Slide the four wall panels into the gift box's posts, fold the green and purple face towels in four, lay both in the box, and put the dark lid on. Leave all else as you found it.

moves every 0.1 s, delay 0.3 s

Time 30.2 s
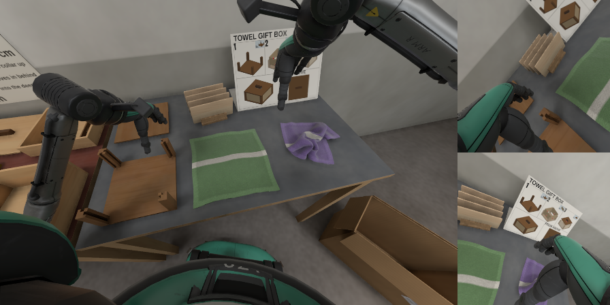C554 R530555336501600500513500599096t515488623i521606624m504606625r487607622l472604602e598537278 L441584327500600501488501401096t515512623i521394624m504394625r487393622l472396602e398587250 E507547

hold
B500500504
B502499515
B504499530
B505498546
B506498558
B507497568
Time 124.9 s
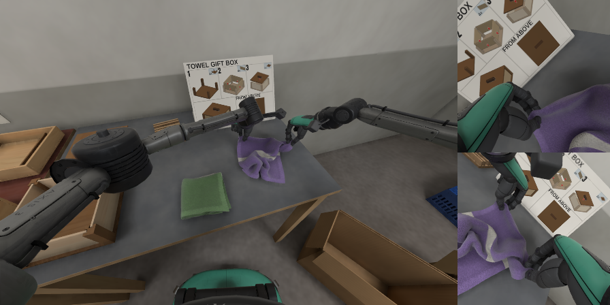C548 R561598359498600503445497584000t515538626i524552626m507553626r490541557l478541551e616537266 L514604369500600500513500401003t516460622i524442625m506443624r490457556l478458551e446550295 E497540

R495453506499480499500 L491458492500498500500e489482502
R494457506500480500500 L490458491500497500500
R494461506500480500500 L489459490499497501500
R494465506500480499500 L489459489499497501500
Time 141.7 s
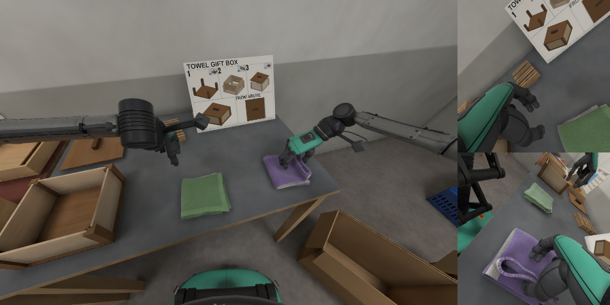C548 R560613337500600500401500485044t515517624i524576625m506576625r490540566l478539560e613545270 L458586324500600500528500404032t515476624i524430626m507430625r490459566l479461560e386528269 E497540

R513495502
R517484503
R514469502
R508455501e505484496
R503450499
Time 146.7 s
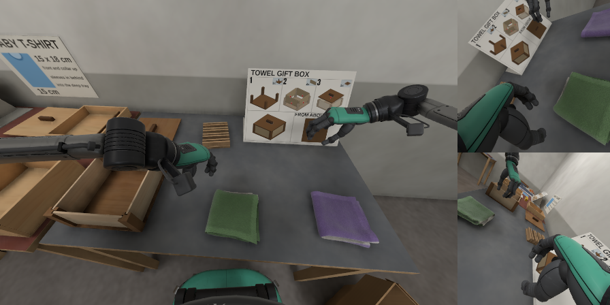C548 R575588344467594507408466520043t515518624i524576625m506576625r490540566l478539560e620540258 L481589306500600500432500427043t515482624i524424626m507424625r490459566l479461560e383530265 E497540

L511511491499520500500
L511511491500521500500
L510512492500521500500
L509513492500520499500
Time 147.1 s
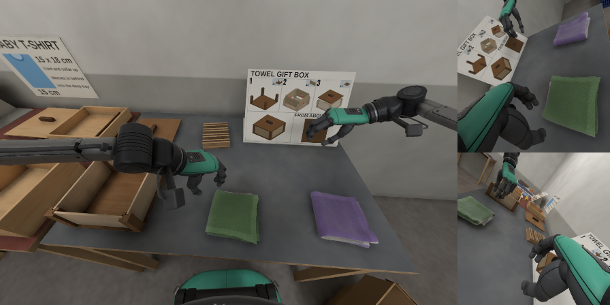C548 R575588344467594507408466520043t515518624i524576625m506576625r490540566l478539560e620540258 L486594302500600500414500449043t515482624i524424626m507424625r490459566l479461560e384531268 E497540

L509514492500520499500
L508515493500520500500e509505511
L508516493500520500500e512504513
L507516494500520500500
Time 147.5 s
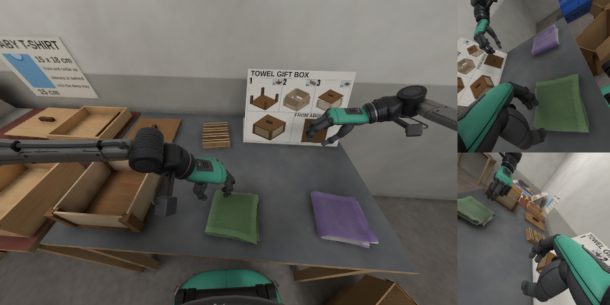C548 R575588344467594507408466520043t515518624i524576625m506576625r490540566l478539560e620540258 L489598299500600500404500472043t515482624i524424626m507424625r490459566l479461560e386532270 E497540

L507516495500519500500
L505513496500515499500
L503510497500511499500
L501505498
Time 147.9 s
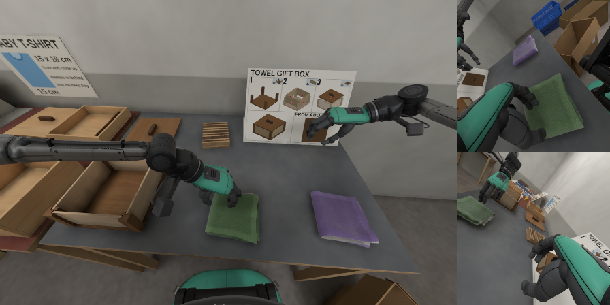C548 R575588344467594507408466520043t515518624i524576625m506576625r490540566l478539560e620540258 L493605296500600500400500504043t515482624i524424626m507424625r490459566l479461560e392535276 E497540

L501501499
hold
hold
hold
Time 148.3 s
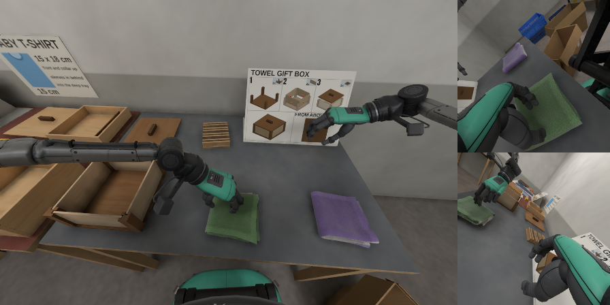C548 R575588344467594507408466520043t515518624i524576625m506576625r490540566l478539560e620540258 L494608295500600500401500513043t515482624i524424626m507424625r490459566l479461560e393537277 E497540

hold
R499500499
hold
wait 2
L501507500500501501500
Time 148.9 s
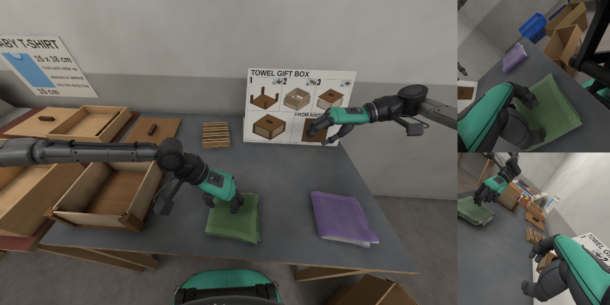C548 R575588344467594507408466520043t515518624i524576625m506576625r490540566l478539560e620540257 L494608295500600500401500513043t515482624i524424626m507424625r490459566l479461560e393537277 E497540

L503515500500502501500
L504520499500503500500
L503520499
L502519499
L501516499e504504503
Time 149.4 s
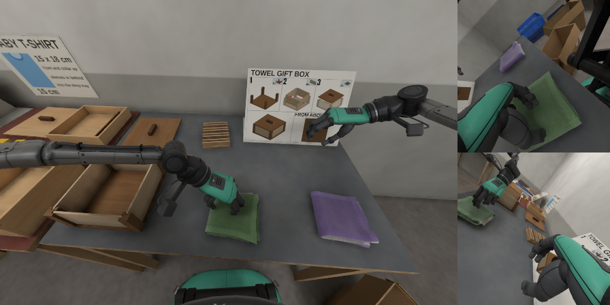C548 R575588344467594507408466520043t515518624i524576625m506576625r490540566l478539560e620540257 L495613295500600500401500516043t515482624i524424626m507424625r490459566l479461560e395540279 E497540

L499512499
Lm499498502
Li500497500m499497502
Lt500498501
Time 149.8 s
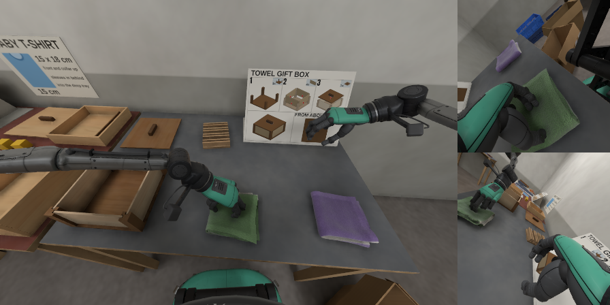C548 R575588344467594507408466520043t515518624i524576625m506576625r490540566l478539560e620540258 L496617296501600501401501516042t515483624i524426625m507426624r490459566l479461560e396541280 E497540

L498510500i500496501m500496503
L498508500m500495502
L499506500t501498500i501496501m500495502
Lt501498500i501496501m500495502
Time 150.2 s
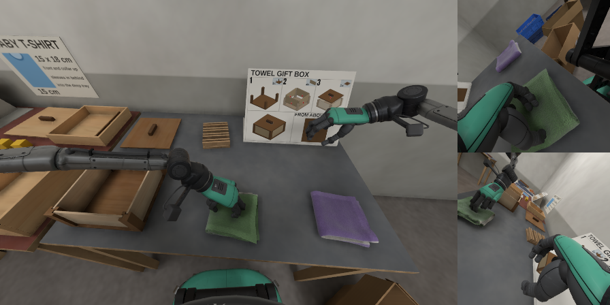C548 R575588344467594507408466520043t515518624i524576625m506576625r490540566l478539560e620540258 L496616296501600501401501516042t515483624i523426625m506426624r490459566l479461560e396541280 E497540

L499507500i501496501m500495502
Li501495501
Lt500498500m500494502
hold
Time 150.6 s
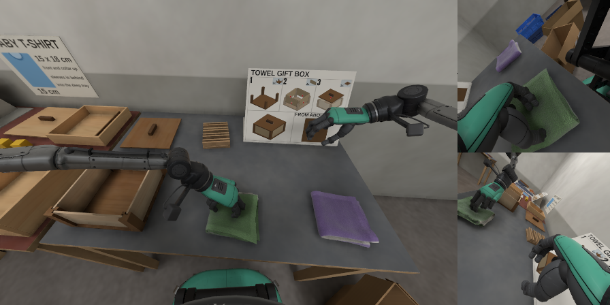C548 R575588344467594507408466520043t515518624i524576625m506576625r490540566l478539560e620540258 L496616295501600500401501516042t515483625i524425625m506426625r490459566l479461560e396541280 E497540

Lt500497500i500497501m500496502
Lt500494500i500504500m500504501
Li500505500m500505500
Lt500494500i500506500m500505500
Lt500495500i500506500m500505500
Lt500494500i500506500m500505500
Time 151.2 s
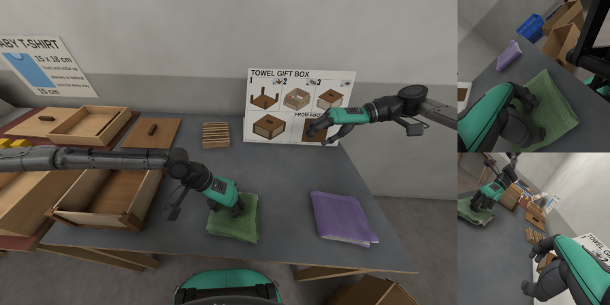C548 R575588344467594507408466520043t515518624i524576625m506576625r490540566l478539560e620540258 L496616296501600500401501516037t515479625i524427626m507427625r490459566l479461560e396541280 E497540

Li500507499m500505500
Lt500493499i500507499m500505500
Lt500498499m500505500
Li500505500m500504500
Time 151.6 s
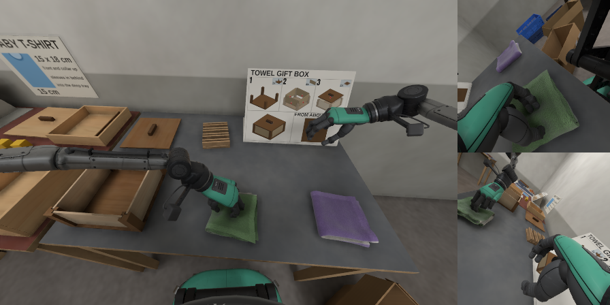C548 R575588344467594507408466520043t515518624i524576625m506576625r490540566l478539560e620540258 L496616296501600500401501516030t515477625i524432626m507432625r490459566l479461560e396541280 E497540

Li500504500m500504500
Lt501499500i500505500m500504500
Lt501499500i500505500m499504500
L497507500i500506500m499504500
Li499500500m499504500
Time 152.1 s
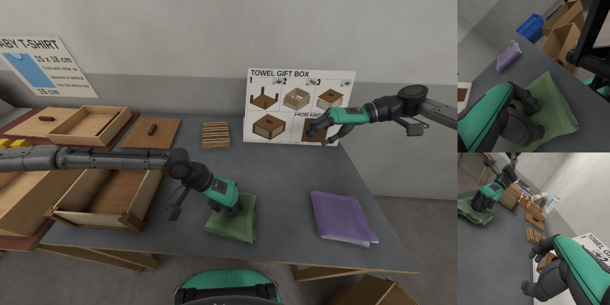C548 R575588344467594507408466520043t515518624i524576625m506576625r490540566l478539560e620540258 L496616296501600500401501516025t515477624i524438626m507436625r490459566l479461560e396541280 E497540

Lm500504500
Lm500504500
Lt501495499i500504499m500501499
Lt501488498i500507498m500504498r500500498l500500498
Lt502482496i499510497m499506497r500500497
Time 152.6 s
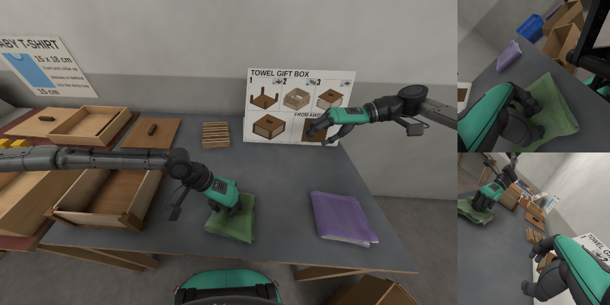C548 R575588344467594507408466520043t515518624i524576625m506576625r490540566l478539560e620540258 L496616295501600500401501516023t515477624i523440625m506439625r490459566l479461560e396541280 E497540

Lt502482496m499507498l500500497
Li498508498r500500497
Lr500500497l501500498
Lt502484496i499508498m500506498l501499498
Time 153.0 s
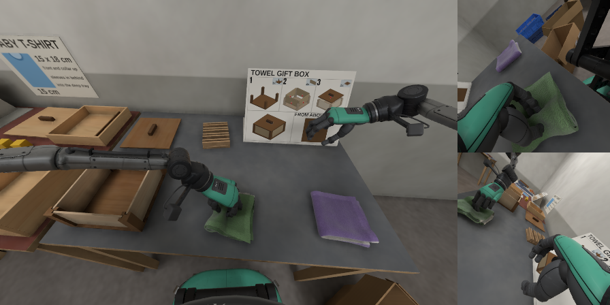C548 R575588344467594507408466520043t515518624i524576625m506576625r490540566l478539560e620540258 L496616296501600500401501516016t515473624i524443625m506441624r490459564l479460558e396541280 E497540

Li499509497m500507498r500500497l501499498
Lt502483496l500500498
L497500500r500500497l500500498
L495489500i498509497m500507497l500500498
L494473501500499500500t502483495i498510497m500508497r500499498l500499498
